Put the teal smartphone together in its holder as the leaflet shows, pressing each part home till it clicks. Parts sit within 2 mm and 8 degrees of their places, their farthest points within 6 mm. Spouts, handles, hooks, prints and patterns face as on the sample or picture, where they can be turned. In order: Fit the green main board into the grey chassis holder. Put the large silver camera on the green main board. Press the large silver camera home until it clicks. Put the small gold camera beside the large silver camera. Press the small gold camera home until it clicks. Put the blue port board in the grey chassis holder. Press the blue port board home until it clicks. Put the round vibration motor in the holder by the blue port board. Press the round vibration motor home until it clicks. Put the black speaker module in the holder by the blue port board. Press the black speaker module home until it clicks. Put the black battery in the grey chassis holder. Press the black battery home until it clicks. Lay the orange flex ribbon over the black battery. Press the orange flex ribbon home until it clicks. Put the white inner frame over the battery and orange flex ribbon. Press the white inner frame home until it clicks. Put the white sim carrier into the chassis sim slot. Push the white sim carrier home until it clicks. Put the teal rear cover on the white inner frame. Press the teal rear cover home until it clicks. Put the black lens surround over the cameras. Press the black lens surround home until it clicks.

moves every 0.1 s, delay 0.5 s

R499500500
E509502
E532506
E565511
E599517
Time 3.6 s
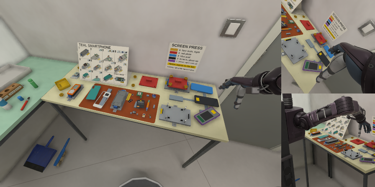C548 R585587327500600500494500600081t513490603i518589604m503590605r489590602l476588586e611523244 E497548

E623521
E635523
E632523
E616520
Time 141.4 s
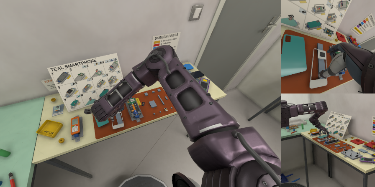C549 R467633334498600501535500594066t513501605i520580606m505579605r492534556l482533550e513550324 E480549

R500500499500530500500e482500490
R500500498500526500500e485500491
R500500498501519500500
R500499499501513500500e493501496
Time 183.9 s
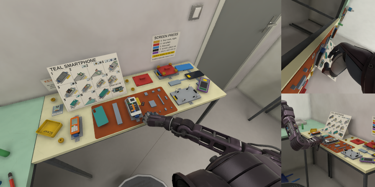C548 R509634334467546583407500463009t514524590i515555592m505536562r492534555l483533550e595601266 E480549

R498500506473500490500e481496536
R498501504477500492500
R498504502485500494500
R498508501492500496500e493499510
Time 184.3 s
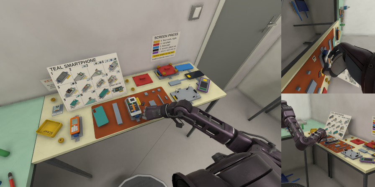C549 R509634335477577559407500464010t514523590i515555592m505536562r492534556l483533550e592601275 E480549

R499507500
hold
hold
hold
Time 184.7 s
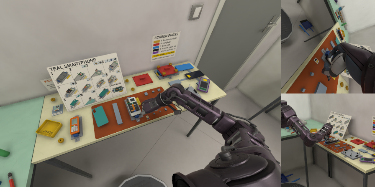C549 R510634336489596527407500465010t514523590i515555592m505536562r492534556l483533550e584599290 E480549

hold
hold
hold
R499502499502499501500
R499506498505498502500
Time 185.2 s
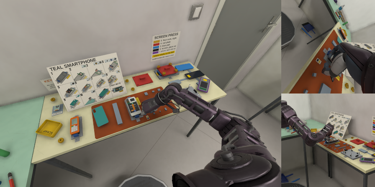C549 R509637336491597523407500464010t514523590i515555592m505536562r492534556l483533550e582598293 E480549

R500511497508497503500
R500515497511497504500
R499517498509497504500
R498515498505498503500
R499512499502499501500
R499508499
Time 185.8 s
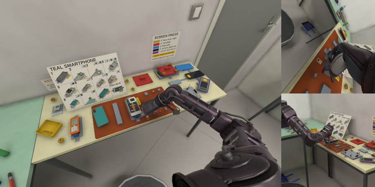C549 R509638336489595528407500463010t514523590i515555592m505536562r492534556l483533550e583599292 E480549

R499504499
hold
R500503499
hold
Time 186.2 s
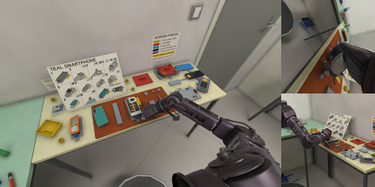C549 R509645336483591537409499459010t514523590i515555592m505536562r492534556l483533550e585601287 E480549

Rt500504501i500496501
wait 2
Rt501503500i501495500
Ri501495500
hold
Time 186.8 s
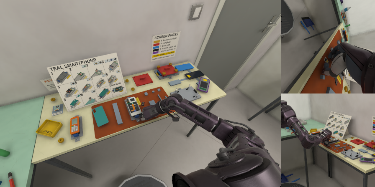C548 R509646336483591537409499459009t514524590i515554591m505536562r492534556l483533550e584602287 E480549

Rt500497500i500496501
Rt501499500i500500501
Rt501501499i500499499m500500499r500500498l500500499
Ri500499499m500500498l500500498
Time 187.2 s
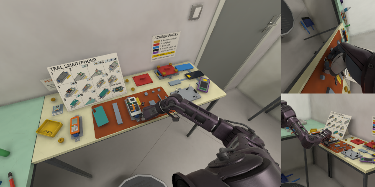C548 R509646336483591537409500459002t514528590i515550591m505536562r492534556l483533550e584602287 E480549

Rm500500497r500500497
Ri500498500l500500498
Rm500500498r500500498
R500502500r500501498l500500498
R500499500
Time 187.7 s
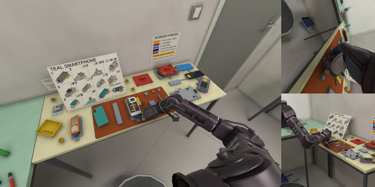C548 R509646336483591537409500459002t514527590i516548590m505536561r492534555l482533549e584602287 E480549

R500495500
R502490502500501500500
R505487506t500502500m500501499
R510490514500502500500
R513497520500503500500
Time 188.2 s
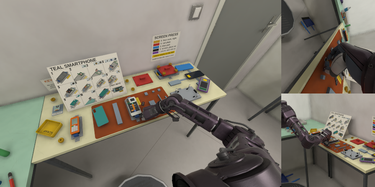C548 R509646336483591537409500459002t514528590i515548590m506536558r492534552l482533547e584602287 E480549

R509505519t500503499i501498499
R502510515
R498511509i500497499
R498508503
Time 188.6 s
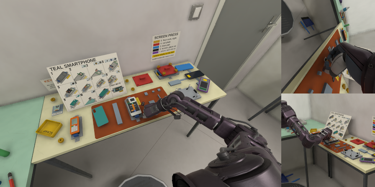C548 R511642339484591537408500461002t515528590i515548591m506537557r492534551l482533546e586599288 E480549

R500504499
hold
hold
hold
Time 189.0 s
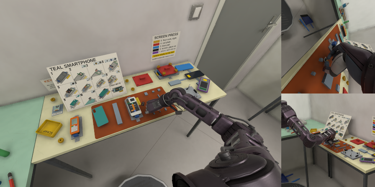C549 R514644345484591537407499462002t515528590i516548591m506537557r492534551l482533546e584600289 E480549

R499500500
hold
hold
hold
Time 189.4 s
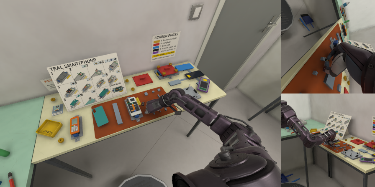C548 R514646345484591538407500462002t514528590i515548591m506537557r492534551l482533546e583601290 E480549

Rt500502499
Rt500501500i500499500
R499501499t500499500i500501500
Rt500497500i500503500
Rt500495500i499505500
Rt500493501i499509500m500500502r500500501l500500501
Rt500494501i498509501m500499503r500500502
Rt500495501i499508501m500499504
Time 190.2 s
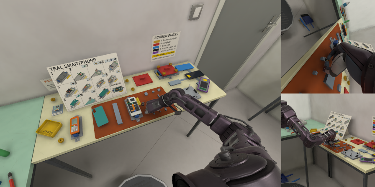C549 R514646346484591538407500462002t514528590i515548591m506537557r492534551l482533546e583601290 E480549

Ri499505501r500500502l500500501
Rt501499500i500502500m500500502r500499503l500500503
R500500500t500503500i500497500m500501500r500500501l500500502
R500498500499500499500m500500498r500500499l501500500
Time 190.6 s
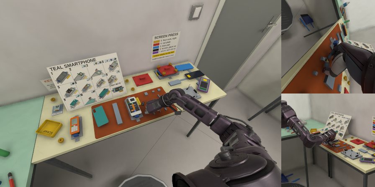C549 R513646345484591538407500462010t514523590i515553591m506537558r492534551l482533546e583601290 E480549

R499494500496500498500l501500498
R498493502491500496500t500501499m500500497r500500498
R497495503485500494500t500501499i500499499r500500498
R497497503481500493500t501499500i500501500m500500503r500500502l500500501e484489527
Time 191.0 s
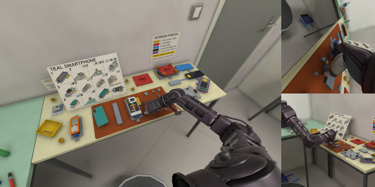C549 R514646345484591538407500462014t514521590i514558591m506536562r492534555l482533549e583601290 E480549

R498497504480500492500r500500502e484483530
R499498503483500493500i500501501e486485525
R499498502488500495500r500500502l500500501
R499499501494500497500l500500502
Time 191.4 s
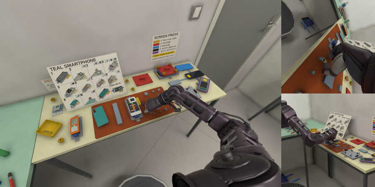C549 R513644346489596526407500462010t514524590i515555591m506537558r492534552l483533547e579600295 E480549

hold
hold
R499499499500500500500
hold
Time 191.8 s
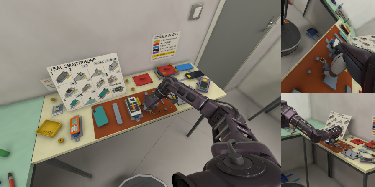C549 R513643346498600504407500462011t515523590i515556591m506536562r492534554l482533548e575595303 E480549

hold
R499503499500499500500e500497502
R499507499500498500500e500496503
R500508499e499497502
R500507500e500498501
hold
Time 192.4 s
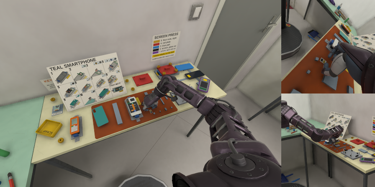C549 R513643346500600500407500462011t515523590i515556592m506536562r492534556l482533550e572594305 E480549

R500502499
hold
hold
Rt500505500i500496501
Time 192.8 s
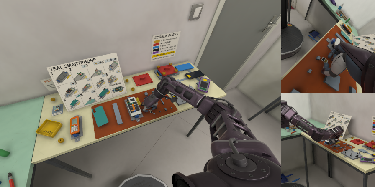C549 R513646346500600500408500461011t515523590i515556591m506536562r492534556l482533550e572593306 E480549

hold
Ri500496501
Ri501496500
Ri501496501
Rt499496501i500496501
Ri500496501
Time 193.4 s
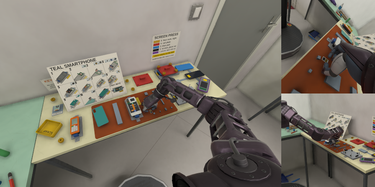C549 R513646346500600500408500461008t515524590i515554591m506536562r492534556l482533550e572593307 E480549

Ri500496501
Rt500498500i500496500
Ri500496500
Rt500502499i500499499
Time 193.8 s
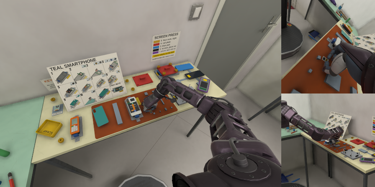C549 R513646346500600500408500461003t515528590i516549591m506536562r492534556l482533550e572593306 E480549

Rt501505498i501498498m500500498r500500498l500500498
Rt501506498i501497498m500500497
Rr500500497l501500498
Rm500500497l501500498
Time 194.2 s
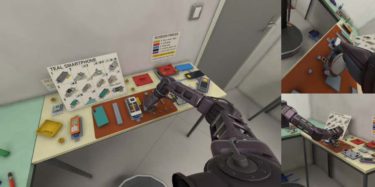C548 R513646346500600500408500461004t514524590i516545591m506536562r492534556l482533550e572593307 E480549

Rm500500497r500500498
hold
R499500499m500500497r500500498l500500498
R499497499
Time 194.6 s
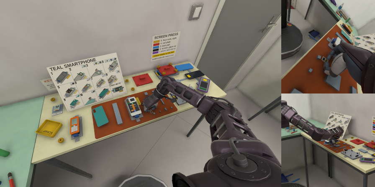C549 R513646347500600500408500461003t515526590i516546591m506536560r492534554l482533549e572593306 E480549

R499490499e505491503
R499483499i500495497m500500498r499500498l500500498e508484505
R500475500501502500500e511479505
R502467501500505500500e515474504
R504464502500509500500m500501499r500501498l500501499e517474502
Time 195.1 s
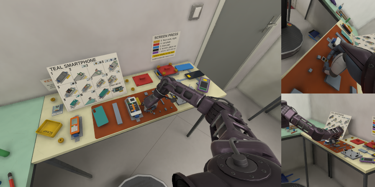C549 R513646347500600500408500461003t515526590i516546591m506536557r492534552l483533547e572593306 E480549

R505464502500512500500
R505470502500512500500
R504478502500509500500
R501489501500505500500
